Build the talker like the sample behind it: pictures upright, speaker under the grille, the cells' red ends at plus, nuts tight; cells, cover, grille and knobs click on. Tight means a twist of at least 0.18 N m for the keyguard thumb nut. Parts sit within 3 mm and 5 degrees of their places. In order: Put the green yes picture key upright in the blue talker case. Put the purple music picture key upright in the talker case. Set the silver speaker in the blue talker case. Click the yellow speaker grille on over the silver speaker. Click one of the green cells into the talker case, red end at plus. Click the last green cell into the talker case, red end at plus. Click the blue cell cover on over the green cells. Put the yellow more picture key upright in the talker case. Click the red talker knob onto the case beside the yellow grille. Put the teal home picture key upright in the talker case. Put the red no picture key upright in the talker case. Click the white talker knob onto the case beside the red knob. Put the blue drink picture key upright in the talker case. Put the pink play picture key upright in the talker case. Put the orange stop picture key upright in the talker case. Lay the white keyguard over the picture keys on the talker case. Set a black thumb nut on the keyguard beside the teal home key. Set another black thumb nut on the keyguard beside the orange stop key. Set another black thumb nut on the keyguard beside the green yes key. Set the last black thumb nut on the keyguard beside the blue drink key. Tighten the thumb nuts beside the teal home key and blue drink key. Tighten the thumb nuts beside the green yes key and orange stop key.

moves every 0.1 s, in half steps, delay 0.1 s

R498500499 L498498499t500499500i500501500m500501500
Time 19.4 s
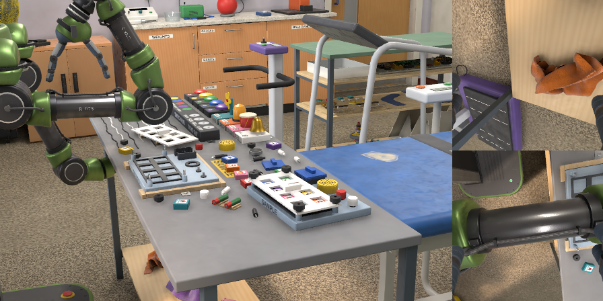C518 R401572648500600500597500525126t500425646i512574647m488574647e447597661 L437734816539588527413545481126t500575645i512426647m488426647e357676759

L487498512500496500500t500491500i500509500m500509500
L470498532500490500500t500488500i500512500m500512500
L442498561500482500500t500489500i500511500m500511500
L415498585501474498500t500489500i500511500m500511500
L390498603501466498500t500489500i500511500m500511500
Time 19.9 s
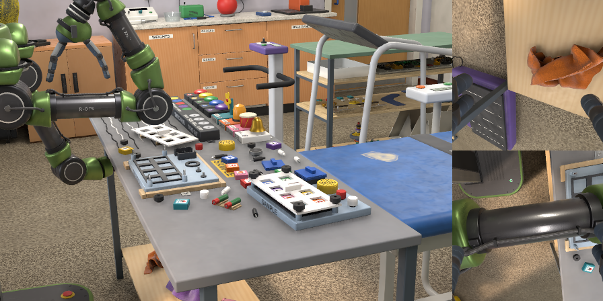C518 R401572648500600500597500525126t500425646i512574647m488574647e447597661 L431734823537588530414545475107t500563646i512439647m488439647e356676760

L373498607501462498500t500489500i500511500m500511500
L363498603500460500500t500489500i500511500m500511500
L355498597502460501500t500489500i500511500m500511500
L349498586502460501500t500489500i500511500m500511500
L343498578502460501500t500489500i500511500m500511500
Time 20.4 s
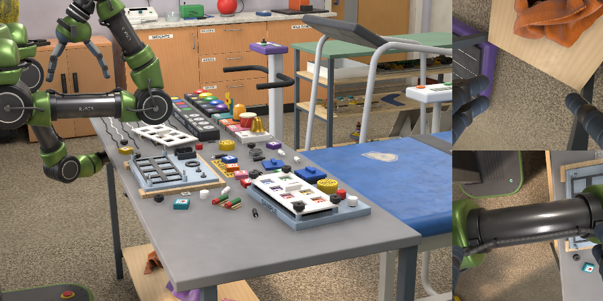C518 R401572649500600500597500525126t500425646i512574647m488574647e447597661 L403734847528588539425546452073t500546646i512455647m488455647e348677765

L339498567502460501500t500499500i500501500m500501500
L335498559502460501500t500487498i500510499m500510499
L333498549502460501500t500496500i500504500m500504500
L330498538503458500500t500496500i500505500m500505500
L322496528503456503500t500487497i500510498m500512498
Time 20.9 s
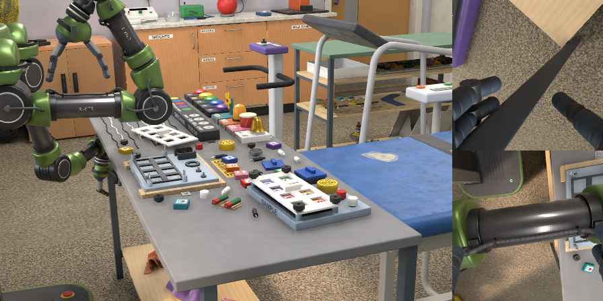C518 R401572649500600500597500525126t500425646i512574647m488574647e447597661 L371734861517588545440546434051t500534645i512466647m488464647e340677767

L503498497498502493500t500482495i500514497m500518497 B500500501
Lt500490497i500508498m500513498
Lt500506502i500496501m500505500
Lt500515503i500489502m500500501
Lt500514503i500490502
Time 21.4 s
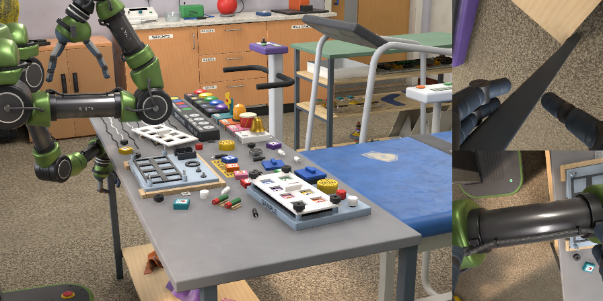C518 R401572648500600500597500524126t500425646i512574647m488574647e447597661 L371734861516587546439545436039t500525644i512473645m488465647e340677767

Lt500508501m500502500
L500500497
L503498497498498496500
L504498498m500504499
L505500494
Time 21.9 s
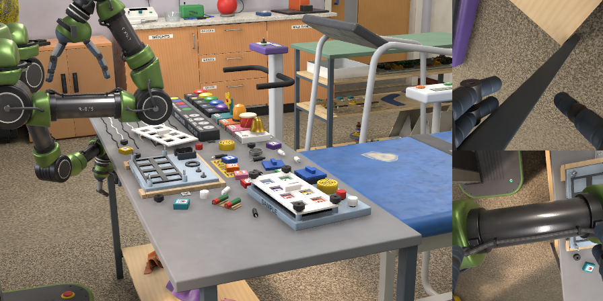C518 R401572648500600500597500524126t500425646i512574647m488574647e447597661 L371734861516587546439545435054t500536645i512466647m488464647e340677767

L517510478497504497500
L528522453494510500500m500503500
L533540420490514502500
L522554395488514505500m500500501
L486562388485508505500m500499500
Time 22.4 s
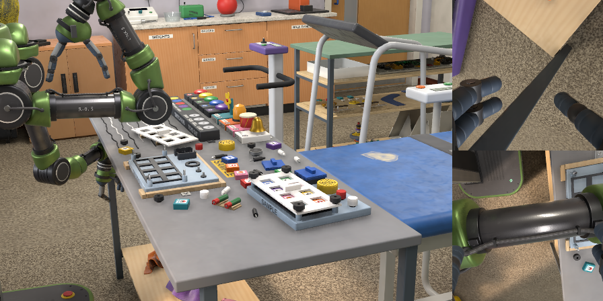C518 R401572648500600500597500524126t500425646i512574647m488574647e447597661 L375738854518589542436543436052t500536645i512466647m488467646e340678763

L446558400485496505500m500498500
L402544433486482504500m500499500
L370530464490468502500
L350516487493460502500
L345510493496454502500
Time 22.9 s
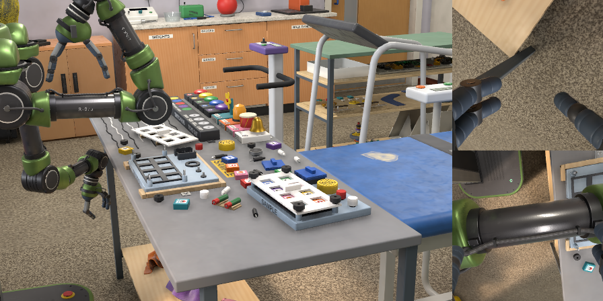C518 R401572648500600500597500524126t500425646i512574647m488574647e447597661 L358750835511594534441534426053t500536645i512466647m488466647e333681750

L346502494497454503500
L352500488499454502500
L368498484499458502500
L388498482500464503500
L414498483500472503500
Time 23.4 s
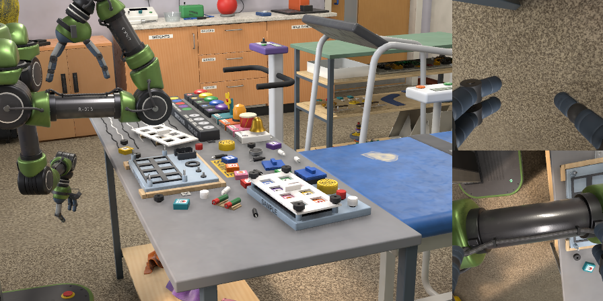C518 R401572648500600500597500524126t500425646i512574647m488574647e447597661 L326751834500594533469532410053t500536645i512466647m488466647e330681746

L440498487500480503500
L467498492
hold
L496498499
hold
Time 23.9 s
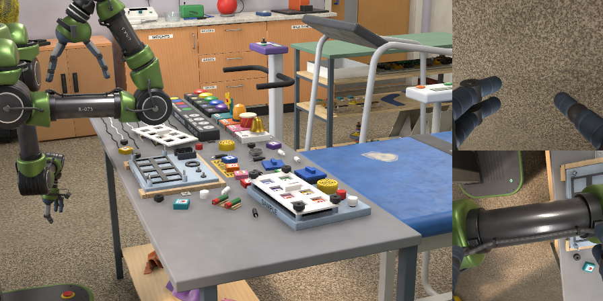C518 R401572648500600500597500524126t500425646i512574647m488574647e447597661 L315751832495594533479531407053t500536645i512466647m488466647e329681745

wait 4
L498498499
hold
hold
hold
L500498500
R498494499 L500494500
R498486499e500488500 L500484500e500486500
R498476499e500478500 L498474499e500474500
R497466497e500468500 L498464499e500462500
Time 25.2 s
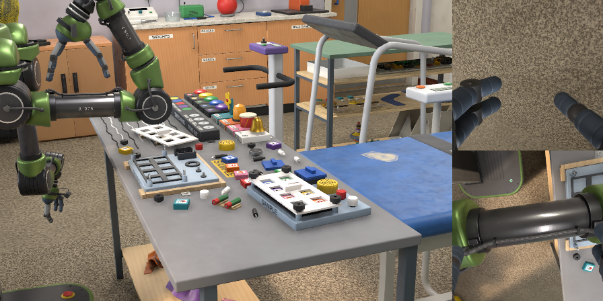C518 R401572648500600500597500524126t500425646i512574647m488574647e447596661 L315750832495594533479531407053t500536645i512466647m488466647e329681745

R497456497e500458500 L498456499e500456500
R497446497e500448500 L500446500e500452500
R498438499e501440498 L500438500e500450500
R498442499e500444500 L500442500e500450500
R498444499e500446500 L498444499e500450500
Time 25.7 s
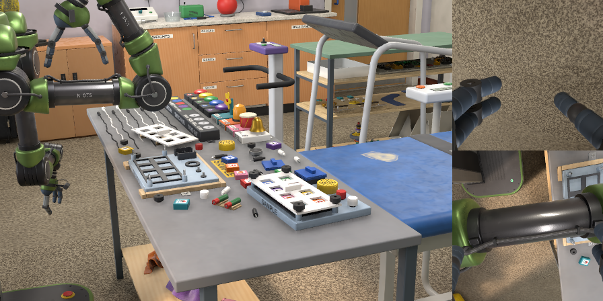C518 R401561648500600500597500524126t500425646i512574647m488574647e447586661 L315739832495594533479531407053t500536645i512466647m488466647e329671745

R500448497e500450500 L498448499e500450500
R500448497e501450498 L498446499e500450500
R497452497e500454500 L498450499e500450500
R497450497e500452500 L500450500e500450500
R497452497e500454500 L500452500e500450500
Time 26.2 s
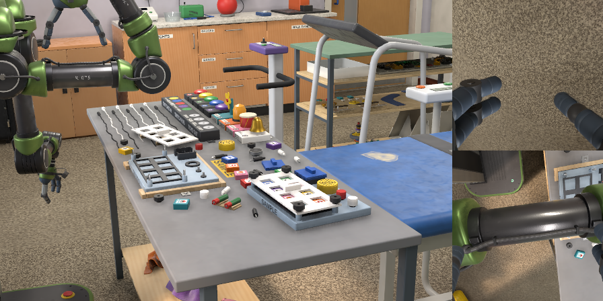C518 R402550648500600500597500524126t500425646i512574647m488574647e447574661 L315729832495594533479531407053t500536645i512466647m488466647e329660745

R498452499e500454500 L500452500e500450500
R498450499e500452500 L498448499e500450500
R498450499e500452500 L498448499e500450500
R497450497e500452500 L498450499e500450500
R497450497e500452500 L500450497e500450500
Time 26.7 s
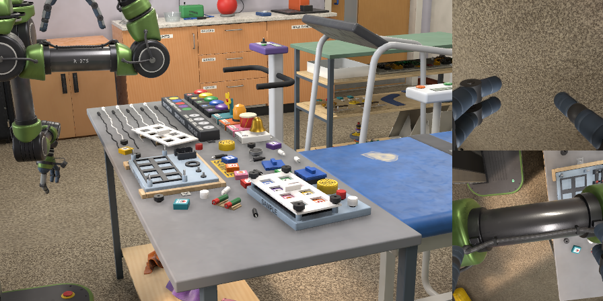C518 R401538648500600500597500524126t500425646i512574647m488574647e447563661 L315716832495594533479531407053t500536645i512466647m488466647e329649745

R498450496e500452500 L500450497e500450500
R500448497e500450500 L500446500e500450500
R500450497e500454500 L500450500e499450502
R498450499e500452500 L500448500e500450503
R497450497e500452500 L498450499e500450500
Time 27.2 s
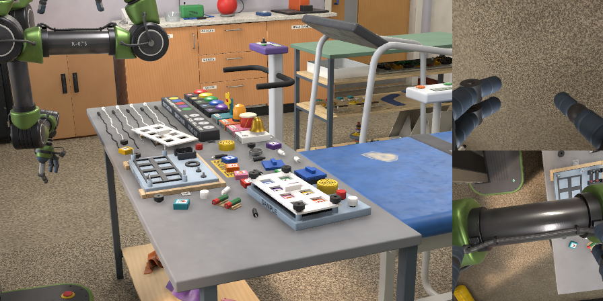C518 R402527648500600500597500524126t500425646i512574647m488574647e447552661 L315705832495594533479531407053t500536645i512466647m488466647e329638745

R497450497e500452500 L498450499e500450500
R497450497e500450500 L498448499e500450500
R498452499e500454500 L498450499e500450500
R498450499e500452500 L498448499e500450500
R498450499e500452500 L498450499e500450500
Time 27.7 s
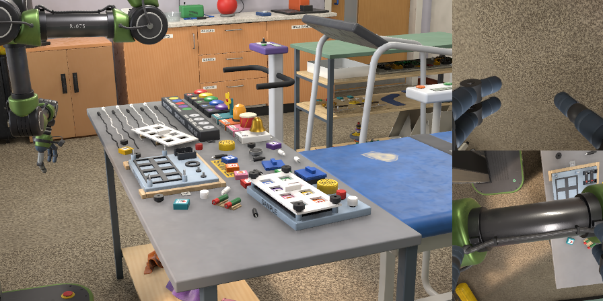C518 R401516648500600500597500524126t500425646i512574647m488574647e447541661 L315694832495594533479531407053t500536645i512466647m488466647e329627745

R497450497e500452500 L498450499e500450500
R497452497e500454500 L498452499e499450502
R497458497e498460499 L498456499e500450503
R497466497e498468499 L500466500e500454503
R497476497 L500476500e500468503
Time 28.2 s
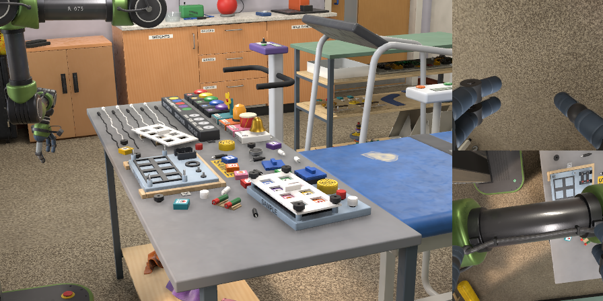C518 R401506648500600500597500524126t500425646i512574647m488574647e447530661 L315684832495594533479531407053t500536645i512466647m488466647e329616745

hold
hold
R500498497
hold
hold
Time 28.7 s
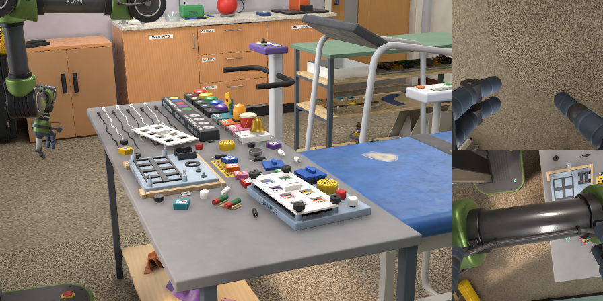C518 R401503648500600500597500524126t500425646i512574647m488574647e447528661 L315681832495594533479531407053t500536645i512466647m488466647e329612745

hold
R501476498494500516500t500507500i500493500m500493500 L498476499500506500500t500498500i500502500m500502500
R504448501490500536500t500512500i500488500m500488500 L497456497500516500500t500493499i500506499m500506499
R501416498481500565500t500511500i500489500m500489500 L497440497498546499500t500497500i500503500m500503500
R495392496474502586500t500510499i500490499m500490499 L496436499497576500500t500501500i500499500m500499500
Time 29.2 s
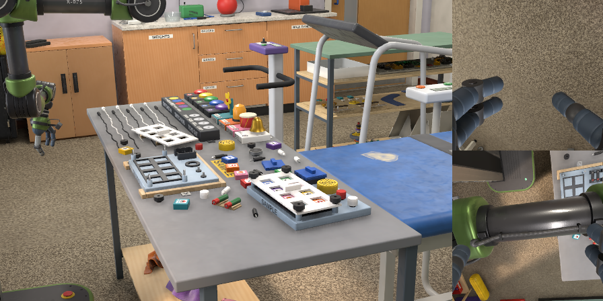C518 R402497648486599496596514524113t500434646i512564647m488564647e447528661 L315677832497594533473531409046t500532645i512469646m488469646e329612744

R491368492468502604500t500511500i500489500m500489500 L497422500494598500500m500498500
R494350492466502613500t500511500i500489500m500489500 L496406502493608502500i500498500m500498500
R508336497466502619500t500512500i500488500m500488500 L494390500493610505500
R530328502466504619500t500511500i500489500m500489500 L494378500492612506500
R565330511467504617500t500511500i500489500m500489500 L497368500492610509500
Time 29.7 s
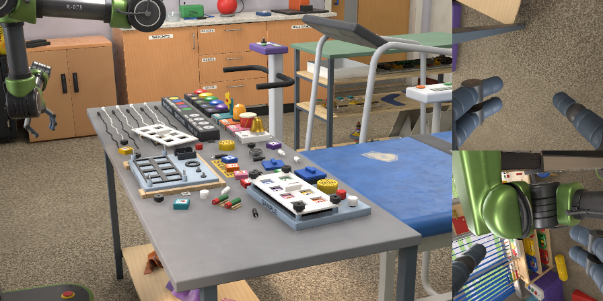C518 R400466647420556479554583512080t500450646i512548647m488548647e446534659 L315657832518596523417528451050t500534645i512467646m488467646e329612743

R595340519470504614500t500511500i500488500m500488500 L506362502492610512500
R625358526471504610500t500503500i500499500m500499500 L536368505494610513500
R645378531473502604500t500511498i500491499m500491499 L570380511495610515500
R664404534475502600500t500503500i500496500m500496500 L612410515497608516500
R676426536476502595500t500504500i500495500m500495500 L637436519500604516500
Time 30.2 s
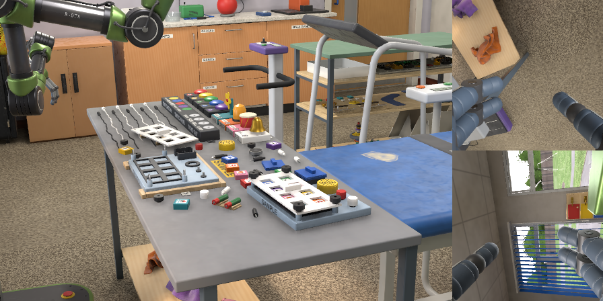C518 R424432652406474478475597493055t500464645i512536647m488536647e445544656 L323629833519598502406518529050t500534645i512467646m488467646e329612750

R683450537477504591500t500514497i500490498m500490498 L653456519503598515500
R687470538478504587500t500501500i500499500m500499500 L659464518505590512500
R688492536479502582500 L659466518506582511500
R688512533480502581500 L656466519508576509500
R687534532482502579500 L644470517509564508500
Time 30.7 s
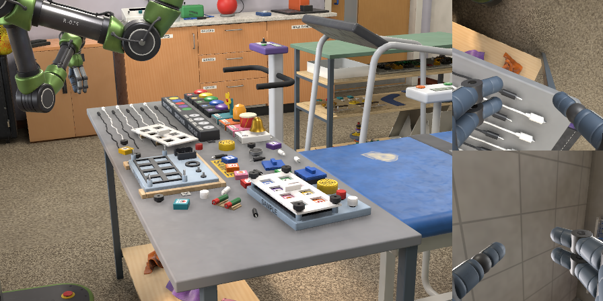C518 R462422659438423487424563483045t500469645i512531646m488531646e443551654 L353620836506600495442507581050t500534645i512467646m488467646e335610757

R682552531483504578500 L626474514509552505500
R678568530483504575500 L597480510506536502500
R671584526484502573500 L567484508503524500500
R663600522485502572500 L537492503
R655612520485502572500 L514496502501506498500
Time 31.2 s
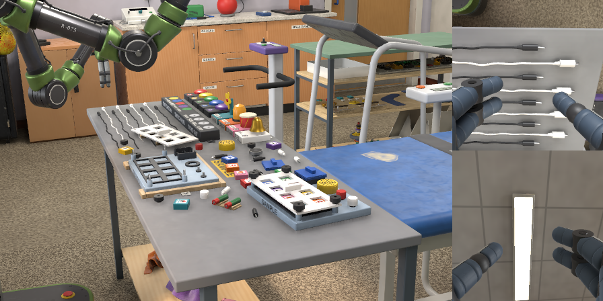C518 R509435666496400499402504480049t500466645i512533647m488533647e440558652 L380614839500600499477500597050t500534645i512467646m488467646e344608763

R644626514488500572500 L503498500
R634636510491498572500
R625648505495494570500
R614656503501492569500
R601664500508490570500
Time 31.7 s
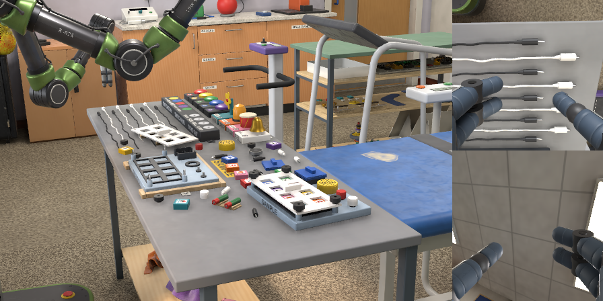C518 R541465668548412505415452480049t500466645i512533647m488533647e438564650 L381614839500600500479500598050t500534645i512467646m488467646e345608764

R588670497514490570500
R573676495521490571500
R561680494527490573500
R545686494535490575500
R531688495542492576500
